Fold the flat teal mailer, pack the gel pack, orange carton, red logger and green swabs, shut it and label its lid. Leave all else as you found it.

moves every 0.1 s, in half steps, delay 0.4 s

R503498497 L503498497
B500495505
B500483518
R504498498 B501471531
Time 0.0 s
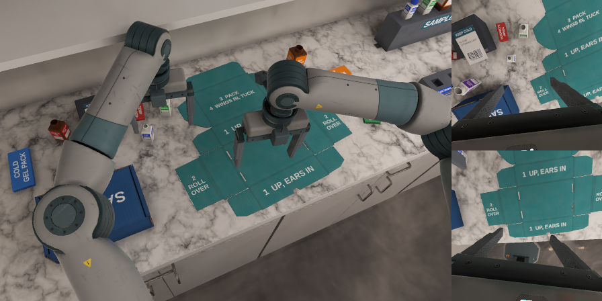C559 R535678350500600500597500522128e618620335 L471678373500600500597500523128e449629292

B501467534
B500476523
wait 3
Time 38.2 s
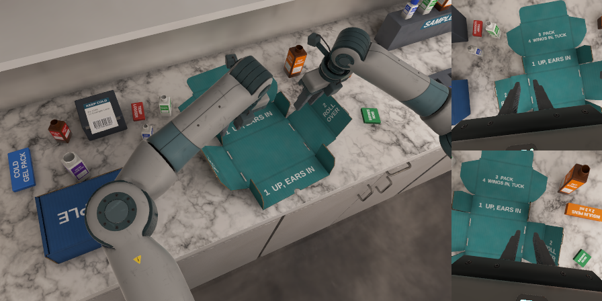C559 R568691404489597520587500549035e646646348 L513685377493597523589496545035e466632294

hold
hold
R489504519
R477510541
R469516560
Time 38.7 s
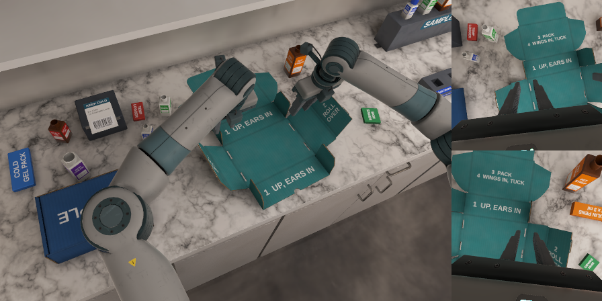C559 R568697405490598518587500549035e645650348 L510688380496597525590492542035e464635294

R465520565e414498501
R470524559e416498501
R473530549
R482540535
R489548522
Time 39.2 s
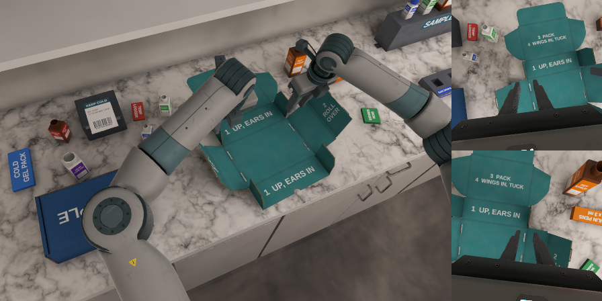C559 R565699411490598518587500549035e639650349 L510688381496597525590493542035e464635294

R495538512
R497522503
hold
hold
hold
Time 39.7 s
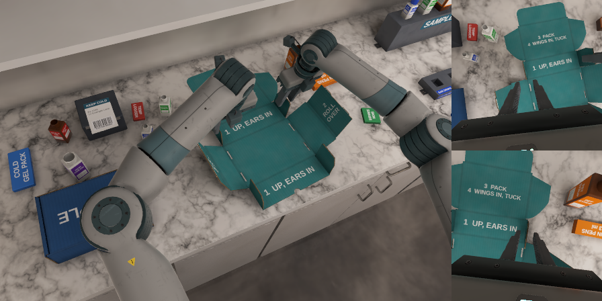C559 R560706420490598518587500549035e627651348 L510688381496597525590492542035e464635294

hold
hold
hold
hold
hold
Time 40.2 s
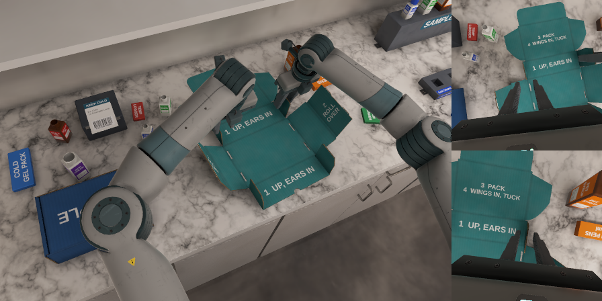C559 R559709421490598518587500549035e626653348 L510688381496597525590492542035e464635294

R503498497500500500465
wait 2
R501498496
R501496496507500504500
R502492491521500510500
R505488488531500516500
R509486484537500522500
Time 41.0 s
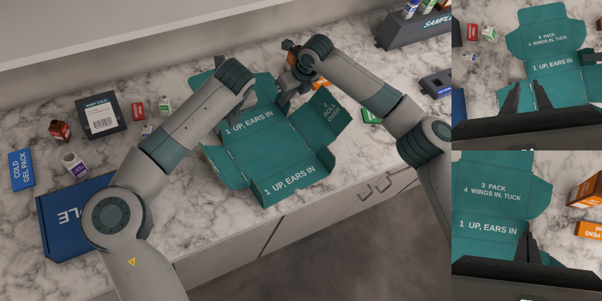C559 R559709421490598518587500549002e626653348 L510688381496597525590492542035e464635294

R510486482538498523500
R509488481540498524500e607532487
R507488480541498523500e600530483
R508490478541498523500
R508492478541498523500
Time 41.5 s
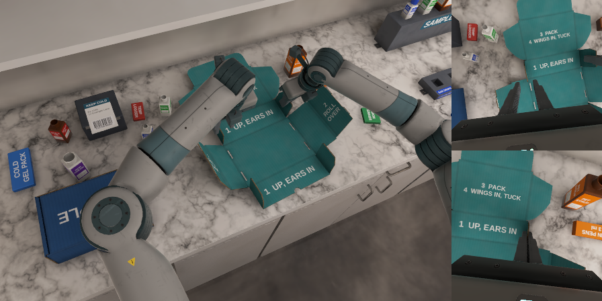C559 R560707420482592534588499548002e640656349 L510688381497597525590492542035e464635294

R508494478541498523500
R508496478541498523500
R510496479541498523500
R507498483534498519500
R503498487522498514500
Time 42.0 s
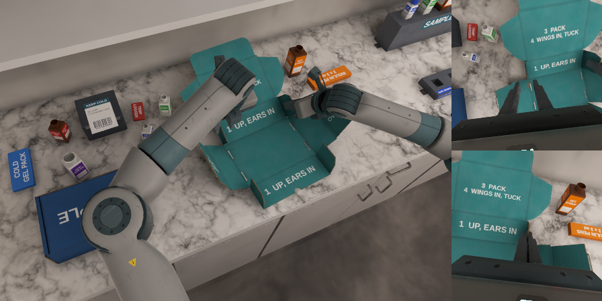C559 R562705416469575558588499548002e660662345 L510688381497597525590492542035e464635294

R501500493510500506500
hold
hold
hold
L502522501
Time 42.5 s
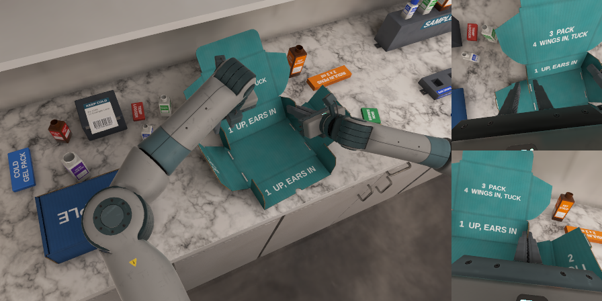C559 R564705413459555573587500549002e673673340 L510688381496597525590492542035e465635294

L502546507
L501566511
L499568513
L498564514500500500500e511536512
L499560513e511530509
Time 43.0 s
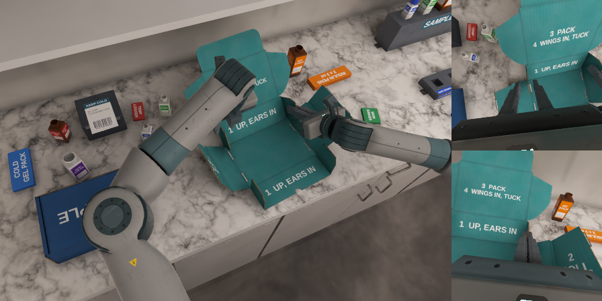C559 R564705413459555573587500549002e673673340 L510689381496597525590492542035e465636294

L498542509e508522507
hold
hold
hold
hold
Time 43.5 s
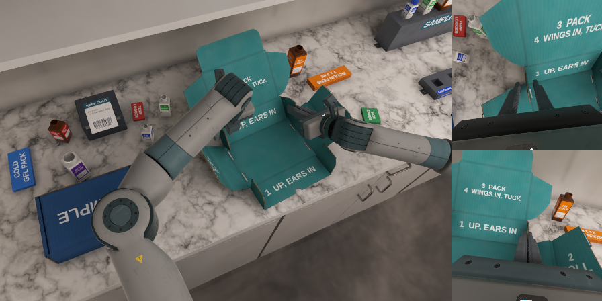C559 R564705413459555573587500549002e673673340 L510703384496597525590493542035e466643296

L500498497500500500465
hold
hold
R500500500
hold
hold
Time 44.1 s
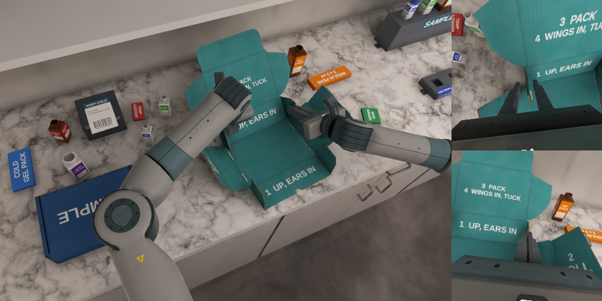C559 R564705413459555573587500549002e673673340 L510705384496597525590493542024e466644296

R516478469502500501533
R534456440
R547440416507498504500e561478476
R549440410512500505500
R545450415521500510500
R544460419529500515500
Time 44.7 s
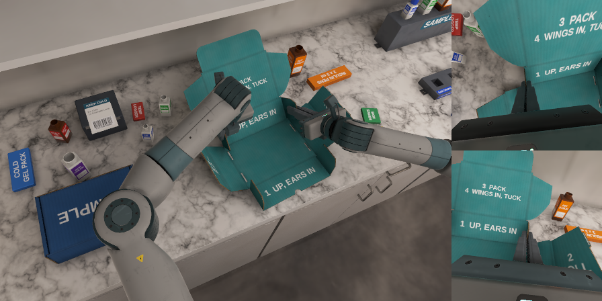C559 R565704411459555573587500549019e673673340 L510705384497597524591492542002e466644296

R542470422534500519500
R543476421537500522500
R544488416540500521500e565560440 L498498499
R545502412540500521500e565564435
R548520409538498520500
